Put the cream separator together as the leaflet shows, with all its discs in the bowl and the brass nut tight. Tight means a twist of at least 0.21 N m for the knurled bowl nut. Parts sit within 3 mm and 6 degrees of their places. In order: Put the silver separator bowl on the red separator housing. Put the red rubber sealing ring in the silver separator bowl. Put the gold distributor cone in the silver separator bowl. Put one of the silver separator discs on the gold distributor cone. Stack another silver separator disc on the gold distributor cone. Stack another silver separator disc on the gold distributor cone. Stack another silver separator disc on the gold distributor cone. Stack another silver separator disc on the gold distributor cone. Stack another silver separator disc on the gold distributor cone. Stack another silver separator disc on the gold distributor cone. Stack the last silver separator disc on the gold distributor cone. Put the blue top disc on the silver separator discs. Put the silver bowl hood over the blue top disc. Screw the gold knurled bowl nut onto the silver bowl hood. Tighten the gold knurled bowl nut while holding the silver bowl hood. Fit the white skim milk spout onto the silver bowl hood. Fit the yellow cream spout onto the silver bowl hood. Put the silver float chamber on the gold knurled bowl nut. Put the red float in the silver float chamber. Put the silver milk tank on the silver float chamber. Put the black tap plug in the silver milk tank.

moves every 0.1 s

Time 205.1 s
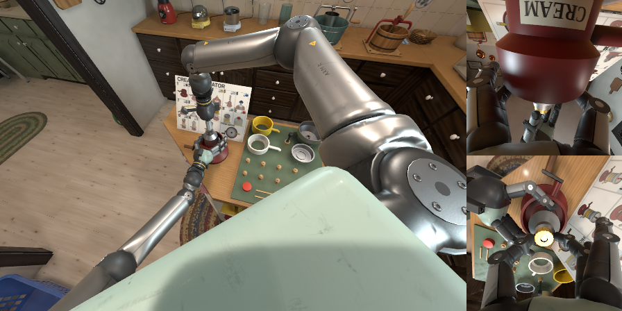C557 R473635375500600500477500597030t500475644i523586642m500523646r477578645e537539349 L472653372525500597403500525062t500542645i523423645m500463646r477423645e423626238 E471557

R500499499500498500500t500494500i500508494m500506500r500513493
R500499499500489500500i500512491m500504500r500514492
R500499499500477500500t500498500i500511492r500514492
R499499499500464500500i500509493r500512491e494491498
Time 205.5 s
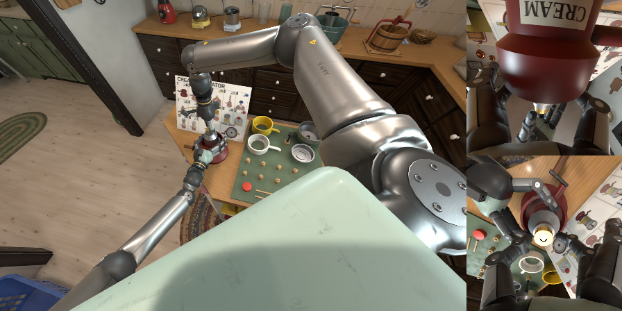C557 R473635375500600499454500589039t500471644i523597633m500527647r477594636e537538349 L472653372525500597403500525062t500542645i523423645m500463646r477423645e423626238 E471557

R499500498500454500500i500506495r500510492
R500499498500451500500r500504496
R500499499500451500500r500505495e494489497
R500499499500450500500
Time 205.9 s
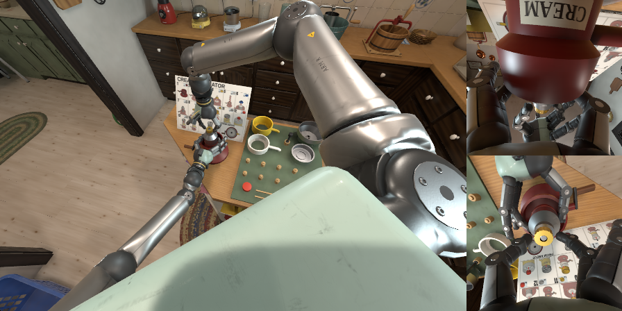C557 R473635375500600500406500535039t500471644i523602630m500527647r477597634e535533348 L472653372525500597403500525062t500542645i523423645m500463646r477423645e423626238 E471557

R500499499500450500500
R500499499500451500500
R500499499500450500500e495496498
R500499499500450501500e499501500
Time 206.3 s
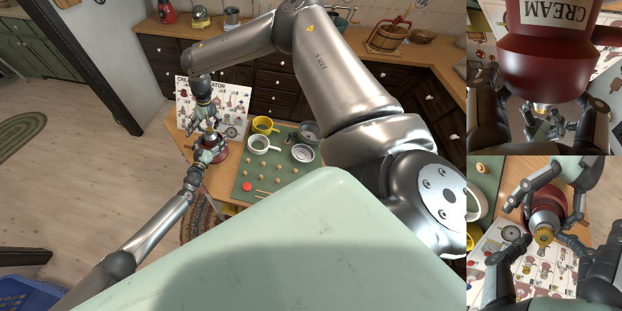C557 R473635375500600500408500461039t500471644i523602629m500527647r477597634e534529347 L472653372525500597403500525062t500542645i523423645m500463646r477423645e423626238 E471557

R500500499500450500500e499502500
R500500499500450500500e498502500
R500499499500450500500e499505501
R500499499500451500500
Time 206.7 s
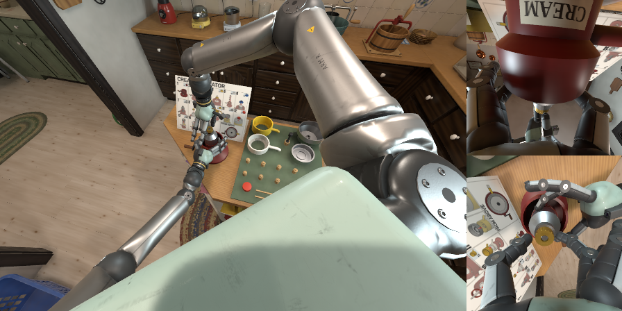C557 R473635375500600500459500409039t500471644i523602629m500527647r477598634e534530347 L472653372525500597403500525062t500542645i523423645m500463646r477423645e423626238 E471557

R500499499500451500500e497499499
R499499499500450500500e497499499
R500499499500450500500e499505501
R500499499500450500500
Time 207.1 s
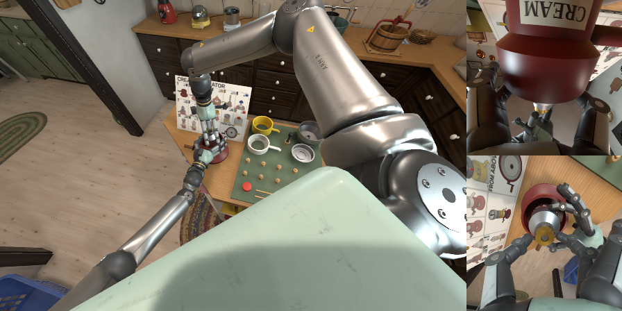C557 R473635375500600500533500406039t500471644i523602629m500527647r477598634e534530347 L472653372525500597403500525062t500542645i523423645m500463646r477423645e423626238 E471557

R500500499500451500500e498502500
R499499498500451500500
R500500499500450500500e499501500
R500498499500450501500e500504501
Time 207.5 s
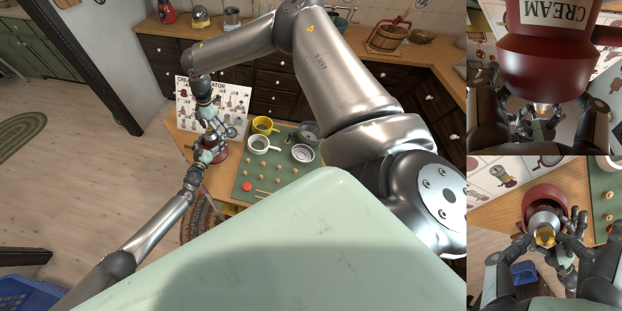C557 R473635375500600500589500454039t500471644i523602629m500527647r477598634e534530347 L472653372525500597403500525062t500542645i523423645m500463646r477423645e423626238 E471557

R501499499500451500500
R500499499500450500500e498499499
R499499498500450500500e498502500
R500500498500451500500e499504501
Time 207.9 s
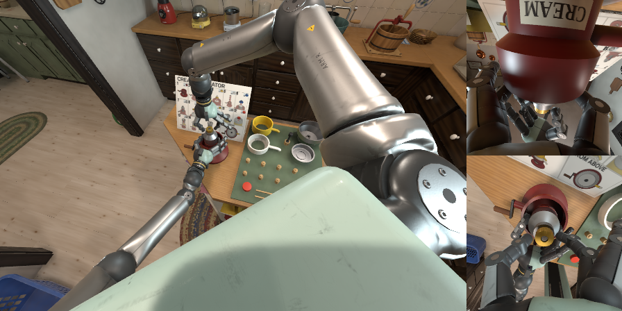C557 R473635375500600500596500526039t500471644i523602629m500527647r477598634e534530347 L472653372525500597403500525062t500542645i523423645m500463646r477423645e423626238 E471557

R500500499500450500500
R500500499500450500500
R499499499500452500500
R500499499500460500500
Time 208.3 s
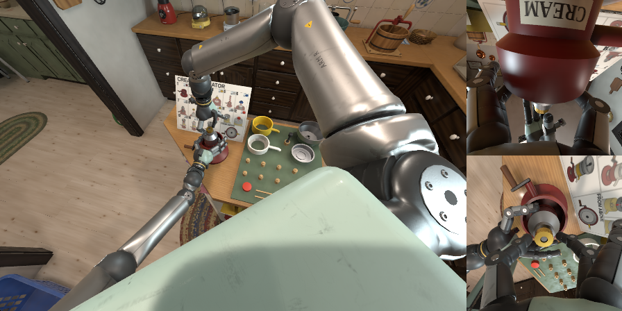C557 R473636375500600500555500584039t500471644i523602629m500527647r477598634e532527346 L472653372525500597403500525062t500542645i523423645m500463646r477423645e423626238 E471557

R500498499500470500500
R501499499500484500500
R500499499500495500500
hold
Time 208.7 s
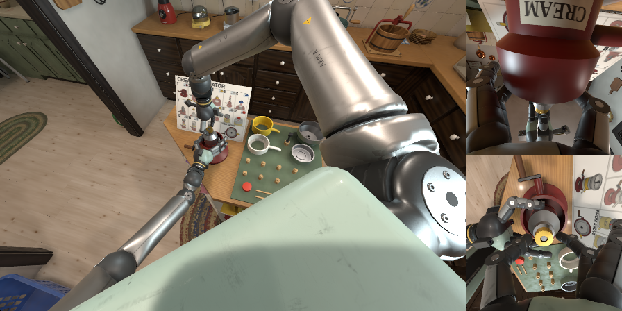C557 R473636375500600500536500593039t500471644i523602629m500527647r477598634e531525345 L472653372525500597403500525062t500542645i523423645m500463646r477423645e423626238 E471557

hold
Rt500502500m500497500
R500498500t500504500m500495500
hold
R500499499t500504500m500495500
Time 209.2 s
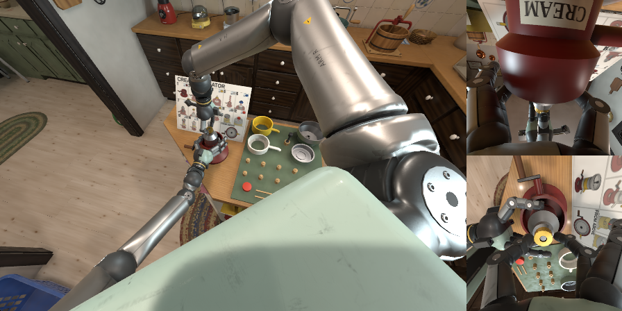C557 R473635375500600500536500593031t500474644i523602629m500523647r477598634e531525345 L472653372525500597403500525062t500542645i523423645m500463646r477423645e423626238 E471557

R500500498500501500500t500504500m500495500
Rt500504501m500495500
R500499499t500504501m500498500
R499499499500503500500t500507498i500498502m500487496r500504497
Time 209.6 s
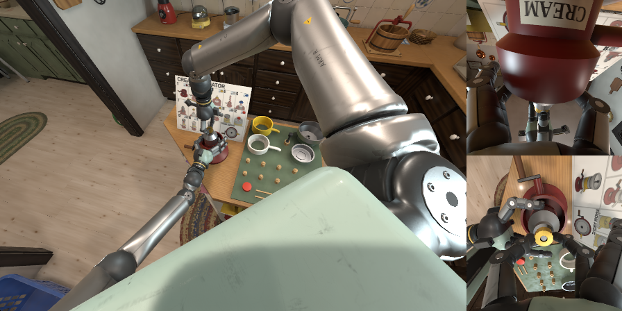C557 R473635375500600500537500593026t500477645i523602629m500520647r477598633e531525345 L472653372525500597403500525062t500542645i523423645m500463646r477423645e423626238 E471557

R499499499500513500500t500515494i500494505m500474489r500501499
R500500499500525500500t500523490m500465481r500497502
R500499499500538500500t500522490i500494505r500494505
R499499499500548500500t500524490i500494505m500464481r500494505
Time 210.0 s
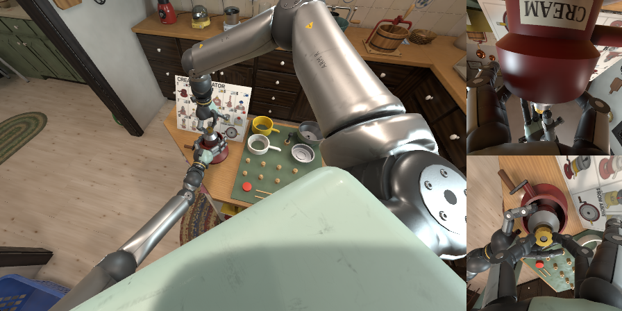C557 R473635375500600500574500568022t500478644i523596635m500518646r477595635e533528346 L472653372525500597403500525062t500542645i523423645m500463646r477423645e423626238 E471557

R499499499501552500500i500493505r500493505
R499499499501553500500t500523490i500494504
R499499499500552500500
R499499499500553500500i500495503r500496502
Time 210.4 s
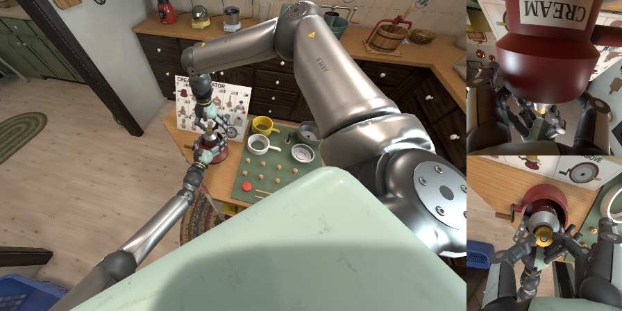C557 R473636375500600500600500494022t500478644i523589640m500518646r477589640e535534348 L472653372525500597403500525062t500542645i523423645m500463646r477423645e423626238 E471557

R499499499500553500500
R499499499500553500500i500495503r500495503
R499499499501553500500i500496502r500495503e498504500
R499499499501553500500
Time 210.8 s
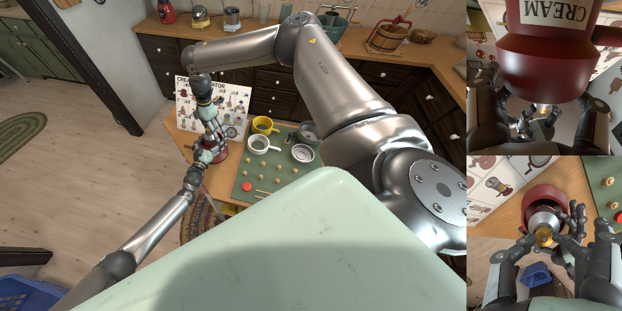C557 R473635375500600500565500424022t500479644i523583643m500518646r477583643e537537349 L472653372525500597403500525062t500542645i523423645m500463646r477423645e422626238 E471557

R498499499500553500500e498502500
R499499500500553500500i500497501r500499500e495499499
R499499500500553500500e496498499
R499499499501553500500i500497501m500465482r500499500
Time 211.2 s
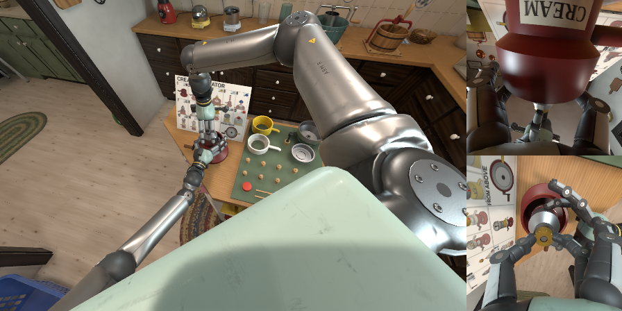C557 R473635375500600500491500400022t500479644i523580644m500518646r477581644e537538349 L472652373525500597403500525062t500542645i523423645m500463646r477423645e422626238 E471557

R499499499501553500500i500497501r500498501e498501500
R500499500500553500500e496498499
R499499500500553500500r500497501e495498499
R499499499500553500500
